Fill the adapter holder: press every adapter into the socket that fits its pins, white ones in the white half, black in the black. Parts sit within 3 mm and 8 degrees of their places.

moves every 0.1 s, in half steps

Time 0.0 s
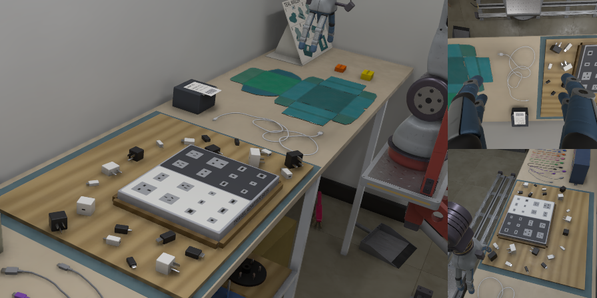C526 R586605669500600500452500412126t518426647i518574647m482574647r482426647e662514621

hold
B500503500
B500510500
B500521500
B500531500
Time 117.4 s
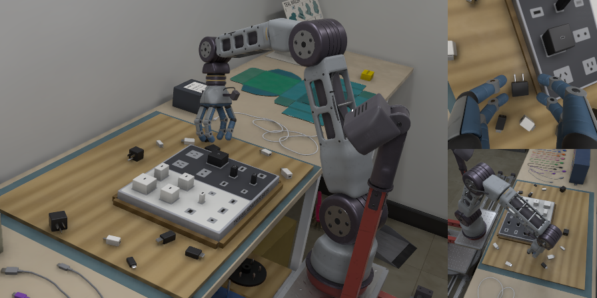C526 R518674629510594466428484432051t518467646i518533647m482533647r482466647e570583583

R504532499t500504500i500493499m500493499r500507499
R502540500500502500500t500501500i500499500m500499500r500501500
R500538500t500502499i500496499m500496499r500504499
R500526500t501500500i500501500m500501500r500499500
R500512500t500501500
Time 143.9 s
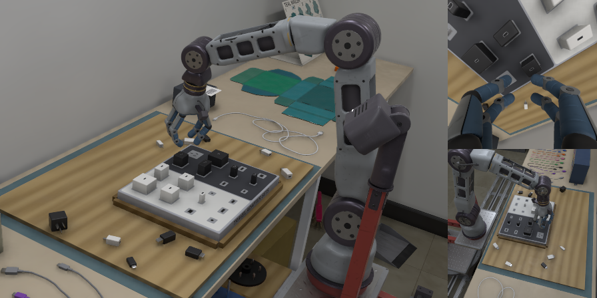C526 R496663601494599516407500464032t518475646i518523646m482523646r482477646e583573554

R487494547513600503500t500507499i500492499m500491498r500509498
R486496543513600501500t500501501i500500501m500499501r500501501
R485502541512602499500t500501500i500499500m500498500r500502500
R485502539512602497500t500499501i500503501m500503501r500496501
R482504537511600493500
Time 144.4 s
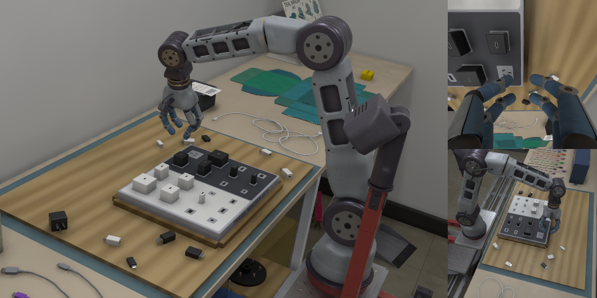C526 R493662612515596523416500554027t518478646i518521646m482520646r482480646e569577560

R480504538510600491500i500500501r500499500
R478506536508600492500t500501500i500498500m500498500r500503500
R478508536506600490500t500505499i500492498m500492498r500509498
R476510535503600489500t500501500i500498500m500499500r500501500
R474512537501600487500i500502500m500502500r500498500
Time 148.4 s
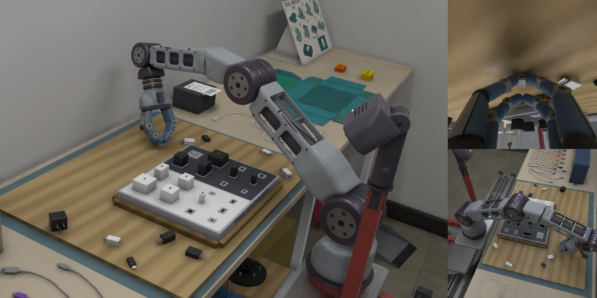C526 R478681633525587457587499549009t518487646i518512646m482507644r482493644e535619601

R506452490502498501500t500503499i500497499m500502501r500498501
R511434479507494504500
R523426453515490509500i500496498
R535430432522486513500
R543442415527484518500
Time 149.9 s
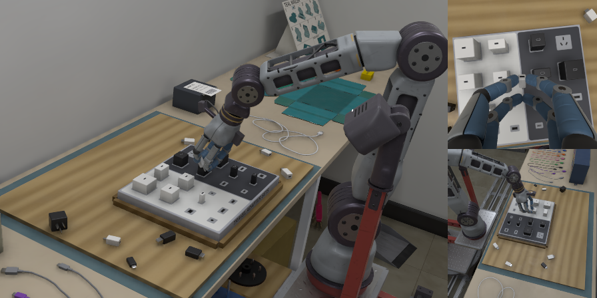C526 R513664567467592523554498584009t518488647i518513646m482507645r482493645e617571542

R541526430514484523500
R527526452508490517500t500503499i500496499m500502501r500498501
R517522469504494509500t500502499i500497499m500502501r500498501
R508516484501496504500r500498501
R503510495500498502500
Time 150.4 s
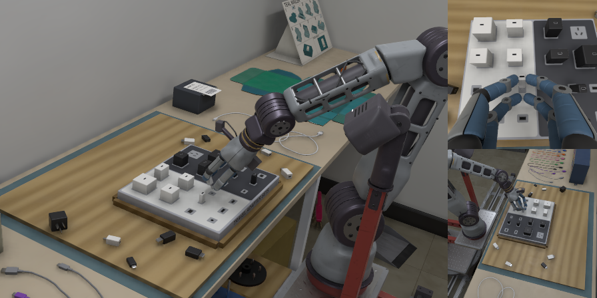C526 R518669558455586526548499588010t518487647i518513647m482509645r482491646e630573545

R500506500i500497499m500501500r500498500
Rr500499500
Ri500496499r500501500
Rt500503499m500499500
Ri500495498m500498499r500502499
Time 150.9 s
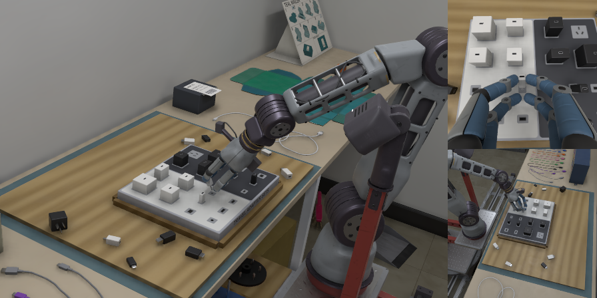C526 R518670558455586526548498588010t518487647i518513647m482510645r482491646e630573545

Rt500504498i500494498r500502499
hold
hold
R502506500
R502512500500502500500
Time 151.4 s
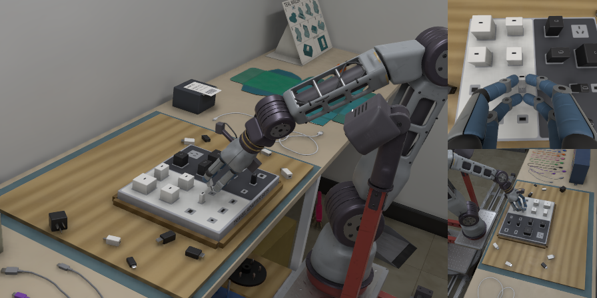C526 R518671558455586526548498588010t518487646i518513646m482508645r482492645e630573545

R500514500
R498512500
R500508500
R502504500
R506500499496500491500
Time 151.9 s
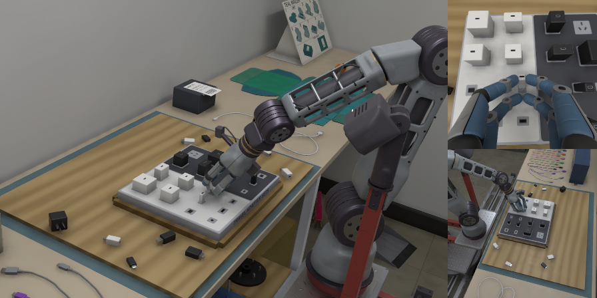C526 R518673558456586526549498587009t518487646i518513646m482508645r482492645e628573545

R508496498489500482500
R507494496486502477500
R507494494486502475500
R505494497485500473500
R505494497485500471500
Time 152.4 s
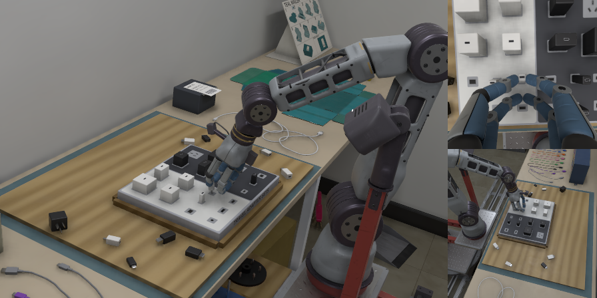C526 R521671556477596514549499587010t518487646i518513647m482508645r482492645e622571543

R505496497485500471500
R505496497485500473500
R503498497489500482500
hold
hold
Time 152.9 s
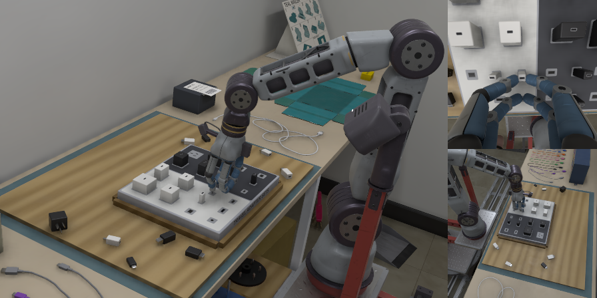C526 R522671555493600506549499587010t518487646i518513647m482508645r482492645e613570543

hold
hold
Rt500507498i500489496m500495498r500505498
Rt500511496i500483492m500489495r500511495
Rt500512495i500481491m500487494r500512494
R500502500t500512495
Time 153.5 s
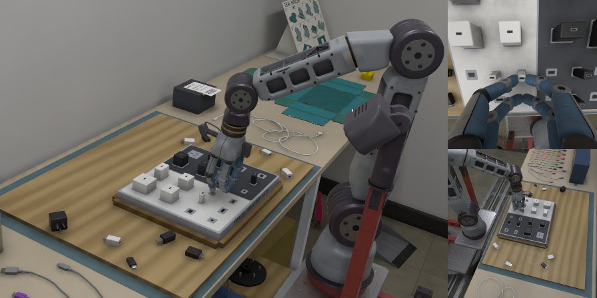C526 R522671555493600506549499587008t518488646i518511646m482506644r482494644e613570543

R500504500i500483492m500489495r500511495
R500506500t500513495
R500506500
R500506500
R500506500
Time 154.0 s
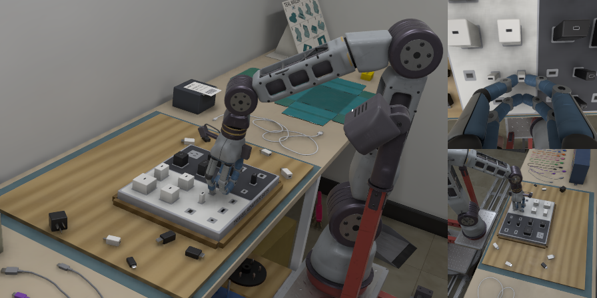C526 R522672555493600506549498587008t518487647i518511645m482506644r482494644e612570543

R500506500
Rt500514494i500484494
hold
hold
hold
Rt500507497i500492497m500494498r500506498
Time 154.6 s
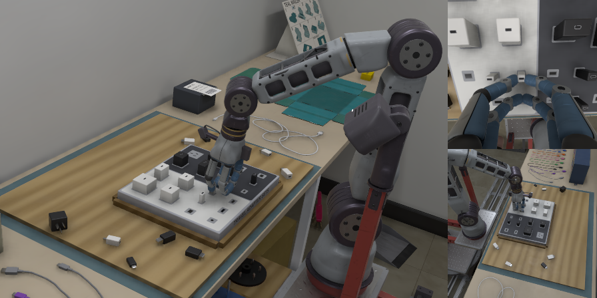C526 R522673556493600506549498587008t518487647i518511645m482506644r482494644e612570543

R500502500t500500499i500499500m500499500r500501500
Rt500499500i500501500m500501500r500499500
hold
Rt500500499i500501500m500501499r500499499
Rt500499500i500501500
Rt500496500i500505500m500504500r500496500
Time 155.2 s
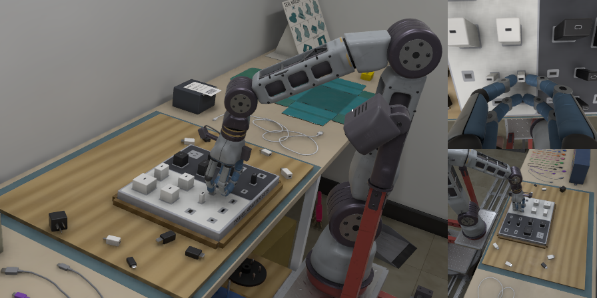C526 R522673556493600506549498587013t518484647i518513645m482508644r482492644e612570543

Ri500505500
Rm500504501r500495501
Rt500500499m500505501r500495501
Ri500500501m500505502r500495502
Ri500500501m500505502r500495502
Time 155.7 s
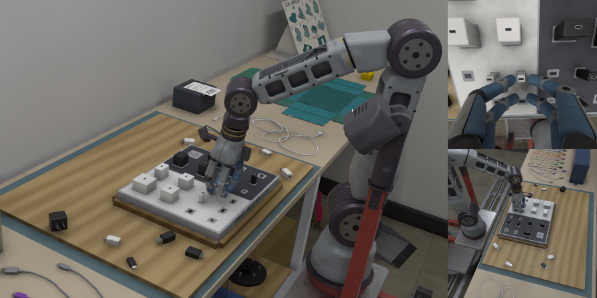C526 R522673555493600506549499587020t518482647i518517646m482515645r482485646e612570543

R500490500t500505500i500499501m500500502r500501502
R500474500498500499500i500496500m500497501r500504501
R496468501497500497500t500505500i500495500m500496500r500505500
R495476503494500493500t500505500i500495500m500495500r500504500
R495488503494500493500i500495500
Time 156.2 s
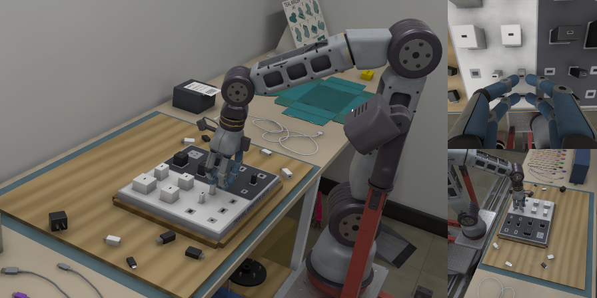C526 R522668556496600502549500587008t518489647i518513647m482512647r482489647e612570543

R497496503t500504499i500495498m500494498r500507498
R498498500t500501500i500499500m500499500r500501500
Ri500499500
Rt500503501i500498501m500498501r500502501
Rt500505500i500496500m500496500r500505500
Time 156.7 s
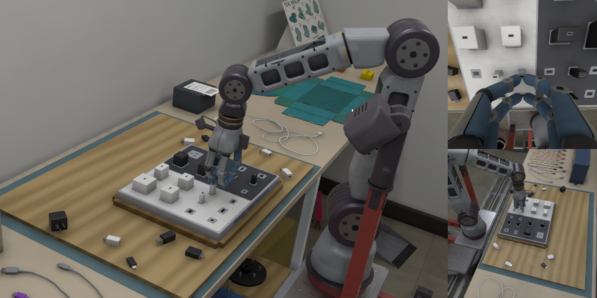C526 R521667556497600502549500587002t518492647i518509646m482509647r482492647e611570543

Rt500505500i500496500m500495500r500505500
Rt500501500i500498500m500498500r500502500
R500504500t500508496i500490495m500489495r500511494
R500510500t500517491i500477488m500476487r500524486
R500514500t500519489i500474485m500473484r500528483
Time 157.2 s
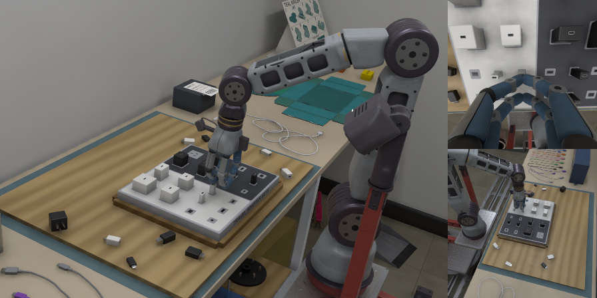C526 R521669556497600502549500587000t518496646i518506646m482506646r482495646e610570543

R500516500t500511494i500484492m500483491r500517491
R500516500t500503498i500495498m500495497r500506497
R500518500t500506497i500490496m500490495r500510495
R500522500t500515492i500477488m500476486r500524486
Rt501524485i500465477m500464475r500536474
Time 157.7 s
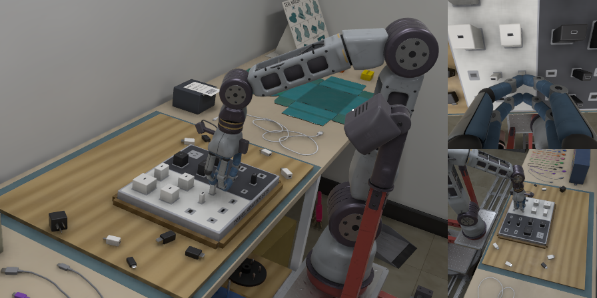C526 R521670556496600502549500587000t518497645i518507645m482506646r482495646e610570543

Rm500464475r500536474
hold
hold
R502512501
R502506501
R502500500
